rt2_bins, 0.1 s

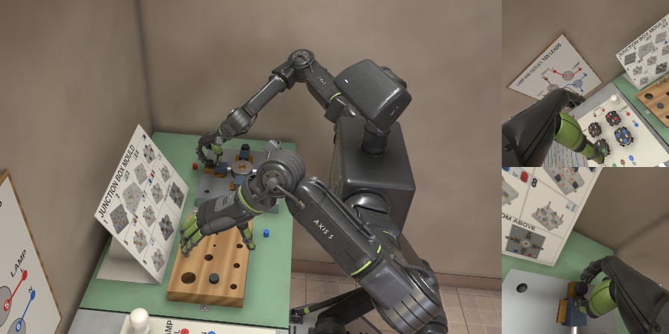R 492 -318 94, -1 0 -100, 94 -35 -1, 35, tips 15 22 124, 23 72 125, 7 72 126, -10 40 66, -21 40 59. L 352 389 470, 0 0 -100, -100 0 0, 96, tips 15 12 123, 21 -106 124, 4 -106 125, -13 -107 122, -28 -104 102. Base. Camera 255 1013 1173, 5 -77 -63, -100 -9 3

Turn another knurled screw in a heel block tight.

0 129 128 128 127 127 156 162 128 128 128 128 128 128 128 128 128 128 128 128 128 128 128 128 128 128 128 128 128 0 128 128 128 128 128 128 128 128 128 128 128 128 128 128 128 128 128 128
